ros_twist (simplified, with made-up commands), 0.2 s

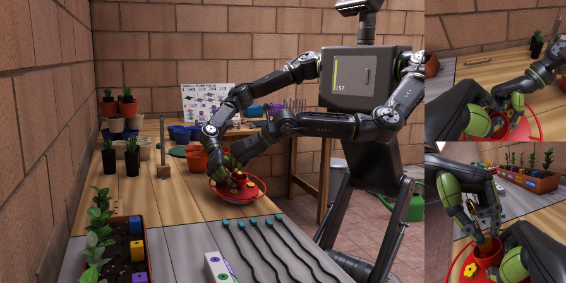R 570 -152 60, -26 66 -70, 93 38 1, 18, tips 13 25 123, 16 71 125, 6 45 63, -10 43 56, -22 42 50. L 571 -148 125, -27 -49 -83, -87 48 0, 1, tips 15 -36 124, 16 -59 126, 7 -44 74, -10 -40 66, -21 -39 59. Base. Camera 1415 611 469, -67 -70 -23, -72 69 0

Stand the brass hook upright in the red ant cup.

right_twist: {linear: {x: -0.002, y: -0.005, z: -0.007}, angular: {x: 0.10, y: -0.03, z: 0.00}}
right_gripper: {position: 0.003}
right_thumb: {thumb_x: 0.000, thumb_y: 0.000, thumb_z: 0.000}
right_index: {index_x: 0.000, index_y: 0.000, index_z: 0.000}
right_middle: {middle_x: 0.000, middle_y: 0.000, middle_z: 0.000}
right_ring: {ring_x: 0.000, ring_y: 0.000, ring_z: 0.000}
right_little: {little_x: 0.000, little_y: 0.000, little_z: 0.000}
left_twist: {linear: {x: 0.001, y: -0.006, z: 0.011}, angular: {x: 0.02, y: -0.06, z: 0.04}}
left_gripper: {position: 0.041}
left_thumb: {thumb_x: 0.000, thumb_y: 0.076, thumb_z: 0.000}
left_index: {index_x: 0.000, index_y: -0.073, index_z: 0.000}
left_middle: {middle_x: 0.000, middle_y: 0.000, middle_z: 0.000}
left_ring: {ring_x: 0.000, ring_y: 0.000, ring_z: 0.000}
left_little: {little_x: 0.000, little_y: 0.000, little_z: 0.000}
cmd_vel: {linear: {x: 0.000, y: 0.000}, angular: {z: 0.00}}
